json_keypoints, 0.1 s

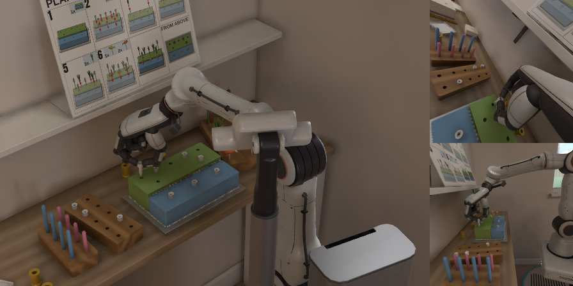R 556 190 116, 2 3 -100, 60 80 4, 1, tips 24 50 154, 26 80 156, 9 64 89, -14 61 80, -31 60 72. Base. Camera -924 669 1292, 74 -35 -58, -43 -90 0
{"arm": {"points": [553.8, 186.0, 236.1, 550.1, 181.6, 115.8, 562.5, 198.1, 116.6], "thumb": [24.3, 50.0, 154.0], "index": [25.9, 80.1, 155.7], "middle": [9.3, 63.8, 89.3], "ring": [-14.0, 61.1, 79.5], "little": [-31.3, 59.9, 72.3]}, "base": [0.0, 0.0, 0.000]}

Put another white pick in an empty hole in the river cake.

{"arm": {"points": [552.8, 185.0, 223.8, 549.3, 180.9, 103.5, 561.3, 196.9, 104.2], "thumb": [25.3, 56.0, 151.7], "index": [26.7, 74.4, 152.8], "middle": [9.3, 63.9, 89.4], "ring": [-14.2, 61.4, 79.2], "little": [-30.8, 59.8, 72.3]}, "base": [0.1, -0.1, 0.000]}
